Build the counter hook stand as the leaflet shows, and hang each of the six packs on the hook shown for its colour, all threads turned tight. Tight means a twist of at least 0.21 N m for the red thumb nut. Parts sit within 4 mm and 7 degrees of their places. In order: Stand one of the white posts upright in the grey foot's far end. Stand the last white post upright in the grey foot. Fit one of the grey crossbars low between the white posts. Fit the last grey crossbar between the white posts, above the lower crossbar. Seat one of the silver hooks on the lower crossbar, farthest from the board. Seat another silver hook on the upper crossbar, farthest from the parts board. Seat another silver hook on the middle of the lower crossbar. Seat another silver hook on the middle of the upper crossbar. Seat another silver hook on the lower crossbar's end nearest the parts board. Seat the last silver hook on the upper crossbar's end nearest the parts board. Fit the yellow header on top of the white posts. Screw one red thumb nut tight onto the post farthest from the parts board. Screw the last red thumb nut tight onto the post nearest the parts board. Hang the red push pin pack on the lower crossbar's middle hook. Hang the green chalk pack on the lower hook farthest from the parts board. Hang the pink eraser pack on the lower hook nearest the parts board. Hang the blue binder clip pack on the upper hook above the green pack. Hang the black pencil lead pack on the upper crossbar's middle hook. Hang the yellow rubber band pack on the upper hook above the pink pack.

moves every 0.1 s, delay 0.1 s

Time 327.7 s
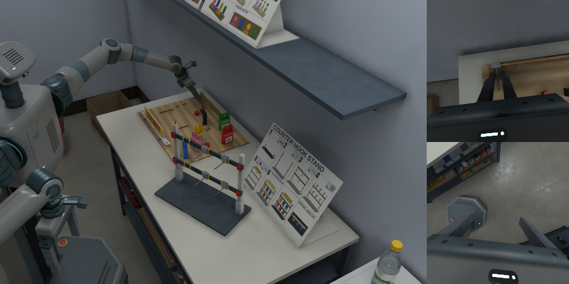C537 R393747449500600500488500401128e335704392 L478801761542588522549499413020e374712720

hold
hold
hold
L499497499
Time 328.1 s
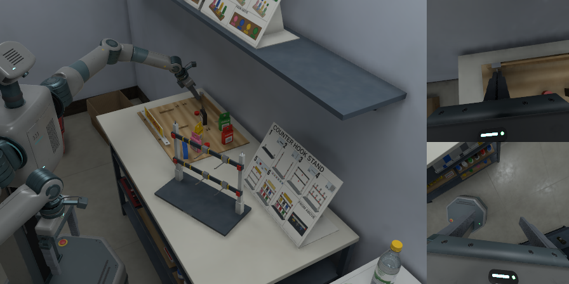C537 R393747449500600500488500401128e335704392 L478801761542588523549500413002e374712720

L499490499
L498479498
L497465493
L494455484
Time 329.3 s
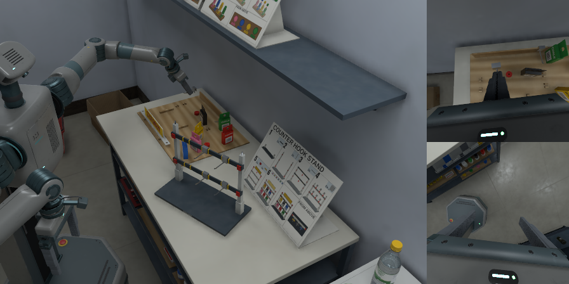C537 R393747448500600500488500401128e335704392 L468776729540588525554499416002e357712724

L479484433499495501500
L479485433500495501500
L479487432500495501500
L480487432499496501500
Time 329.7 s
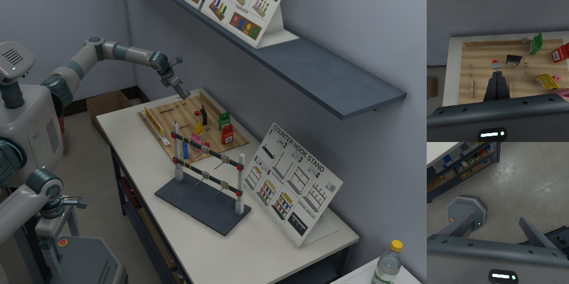C537 R393747448500600500488500401128e335704392 L462770707539588527558500419002e357711724

L480489431499496501500
Re501500501 L480489431499496501500e535487492
L481490431499496501500e541483488
L482490431499496501500e547477485
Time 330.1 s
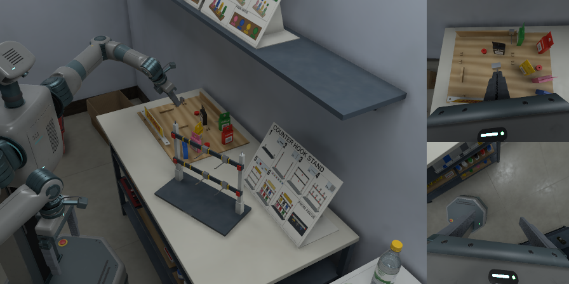C537 R393747448500600500488500401128e335704392 L456766685537588529562499422002e365709722

Re499499500 L482492431499496501500e554478480
L482492431500495501500e561475474
L483493430500495501500e566473468
L484493430499496501500
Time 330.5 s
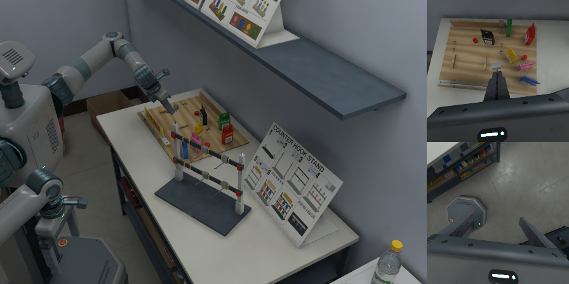C537 R393747448500600500488500401128e335704392 L450763662536588530566499425002e381702717

L485493430499496501500
L486494430499496501500
L488495430500495501500e571476438
L489496430500495501500e567476433
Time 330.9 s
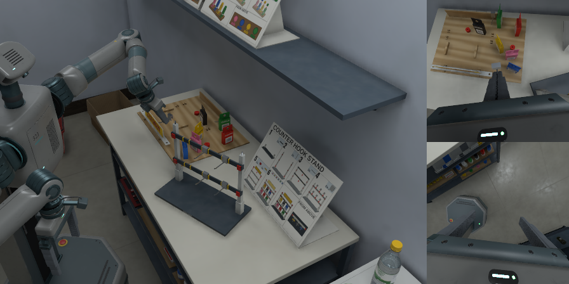C537 R393747448500600500488500401128e335704392 L446761637533589532571499429002e410691698

L491497430500495501500e562477428
L493497429499496500500e554474422
L495498430499496500500e546471419
L498498430500496500500e540475418
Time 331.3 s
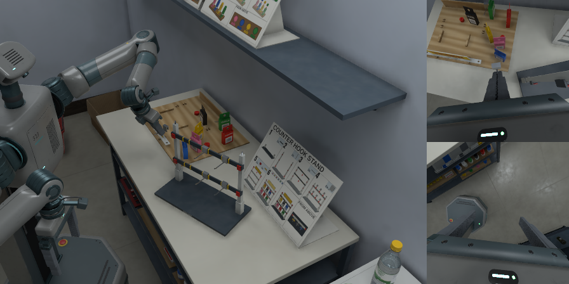C537 R393747448500600500488500401128e335704392 L444760613531589534574499433002e429682673

L502500431500496500500e534485420
L507501431499496500500e528493423
L514504433499496500500
L521506437499496500500
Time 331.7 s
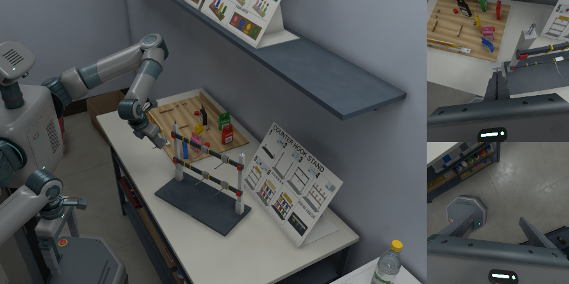C537 R393747448500600500488500401128e334704392 L445760593530588536577500437002e438678652

L532511445
L542516456
L547522474
L546524492
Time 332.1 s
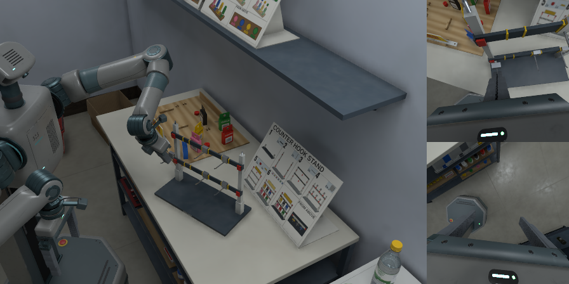C537 R393747448500600500488500401128e335704392 L456764575527589537579501439002e444681633

L536522504
L524518510
L513511509
hold
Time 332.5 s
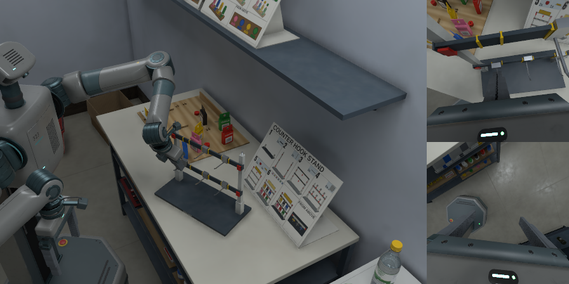C537 R393747448500600500488500401128e335704392 L467772575528589536579500439002e445687631

hold
hold
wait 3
L499499503
L499500503
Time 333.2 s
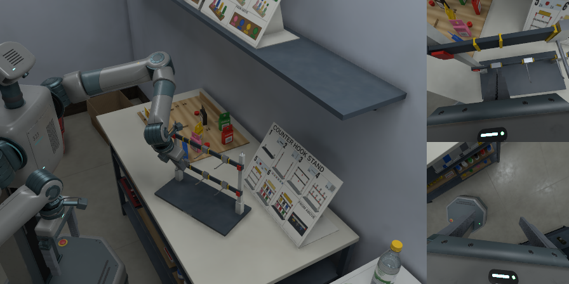C537 R393747448500600500488500401128e334704392 L468773575528589536579500439002e445688633

L499500503
hold
hold
hold
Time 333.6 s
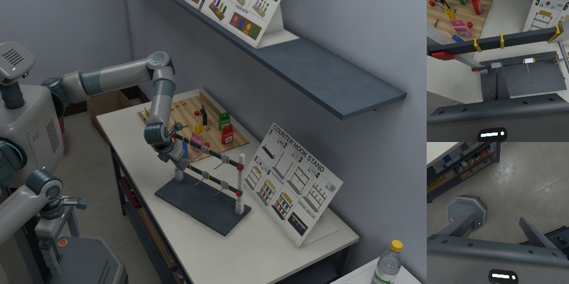C537 R393747448500600500488500401128e334704392 L468773576528589536579500439002e445689633

L499500502
L500502503501500499500
L501503504
L501503504
L502502505
L503501506
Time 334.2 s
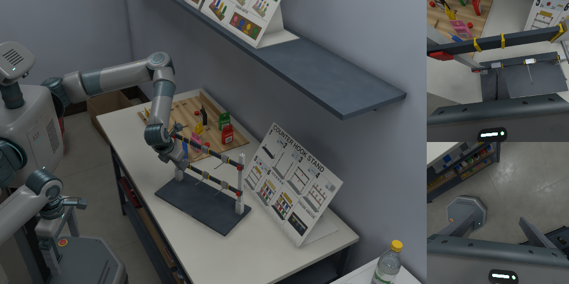C537 R393747448500600500488500401128e334704392 L469774577529588537579500439002e446689633

L502503505
L501505503
L500508502
L500509502
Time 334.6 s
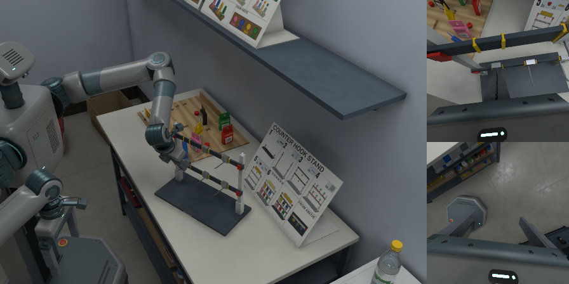C537 R392747448500600500488500401128e334704392 L469775578529588537579500439002e446690634

L499510501
L499509501
hold
L499503501
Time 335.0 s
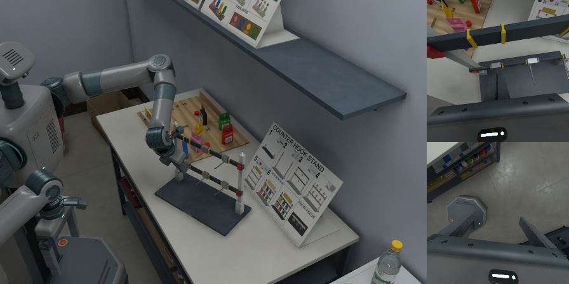C537 R393747448500600500488500401128e335704392 L469778577529588537579500439002e446692633

hold
hold
hold
L499501501500500500518
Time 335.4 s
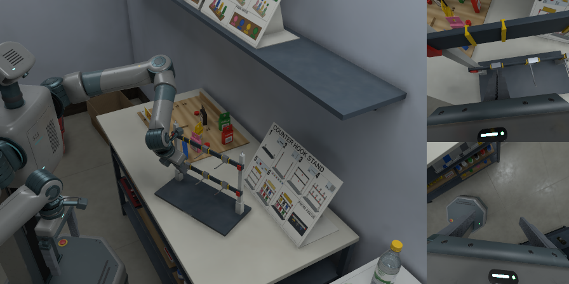C537 R392747448500600500488500401128e335704392 L469779577529588537579499439002e446692633

hold
L499500501
hold
L498494500
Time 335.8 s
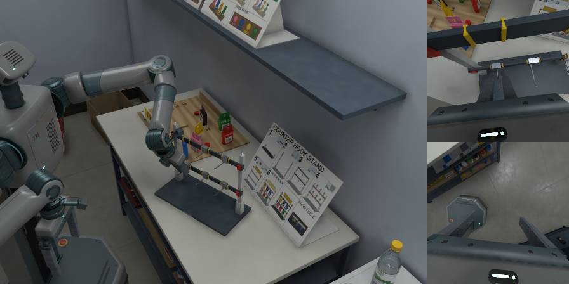C537 R393747448500600500488500401128e335704392 L469779578529588537579500439020e446693633

L497486499e499491498
L491476499e497483500
L479466502e495477503
L466464511e492473512
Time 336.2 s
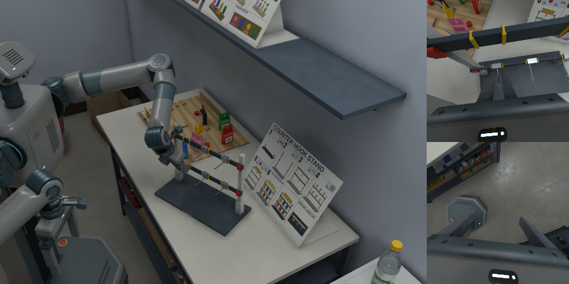C537 R393747448500600500488500401128e334704392 L468774577530588537579500439020e445688633

L455470524500501501500
L451479538500502501500
L453487550500504501500
L460492558500505501497
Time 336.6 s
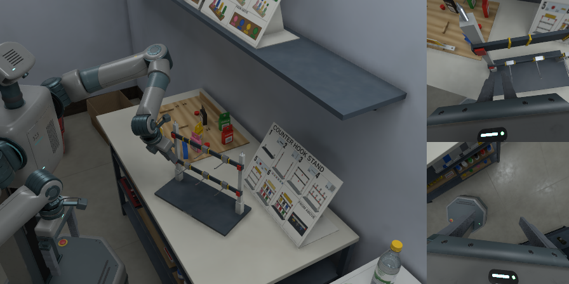C537 R392747448500600500488500401128e334704392 L456766583530588537578499438020e443682640

L469495565500505501500
L479497569500505501500
L489497572500505501500e462505579
L499497572500505501500e454507582
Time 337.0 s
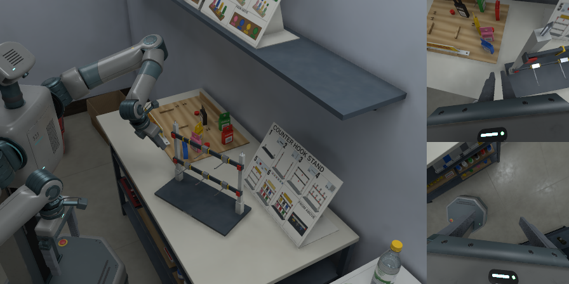C537 R393747448500600500488500401128e334704392 L445763603532588534574499433017e435681661

L507498572500505501500e448512578
L514499570500505500500e444516574
L521499569501505500500
L526499568501506500500
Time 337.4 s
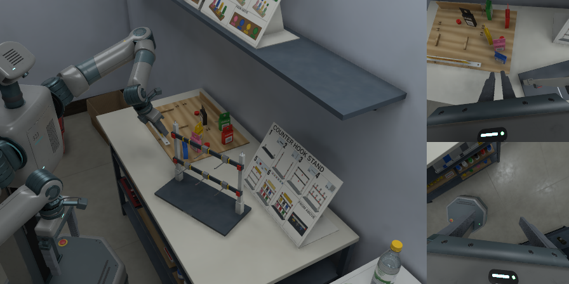C537 R392747448500600500488500401128e334704392 L447763626533589531570499428017e419684687

L531499566501506500500
L534499564500506500500
L537500562500506499500
L541500560500505499497e465516524
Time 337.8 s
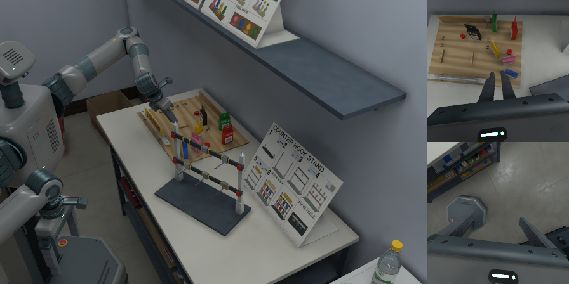C537 R393747448500600500488500401128e334704392 L458763650535589529564500423017e396694708

L543502558501505499500e474512517
L546503556501506499500e482509511
L548504555501506499500e490507506
L549506553501506498500e495505503
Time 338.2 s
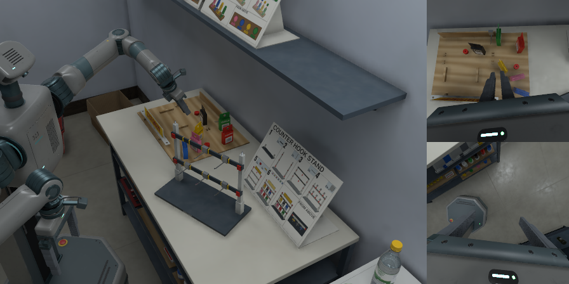C537 R393747448500600500488500401128e334703392 L470764667536589527560500420014e390697713

L551509551501506498500
L552512548500506498500
L553517545500506498500
L552524542500505498500
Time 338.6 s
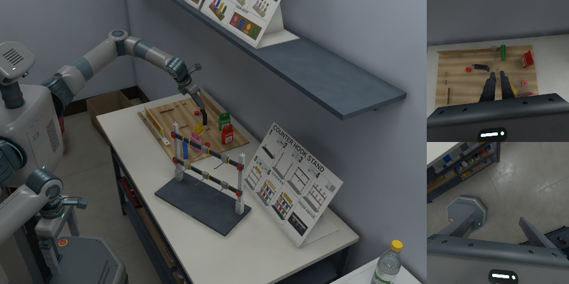C537 R393747448500600500488500401128e334704392 L489768687539589524553500415014e390699712

L550532538501505498500
L544539531
L534546522
L523546513e525513485
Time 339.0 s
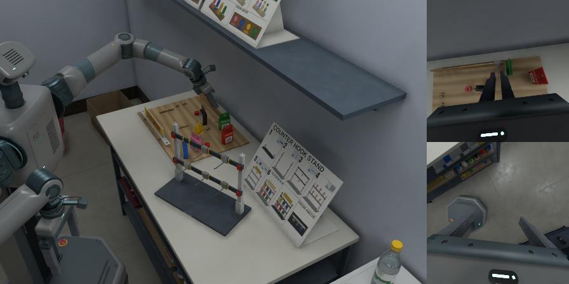C537 R393747448500600500488500401128e334704392 L503777698540589522549499413014e396701709

L513540506
L506528501
L502515499
hold
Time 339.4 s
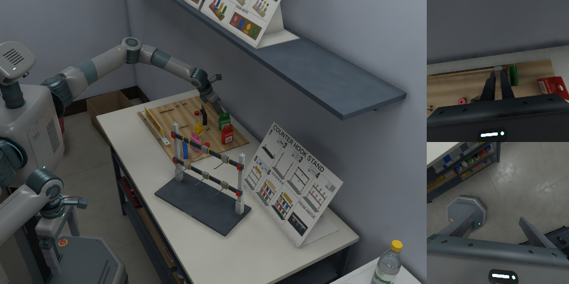C537 R393747448500600500488500401128e334704392 L509791702541588523549500413014e403705705

hold
hold
hold
hold
hold
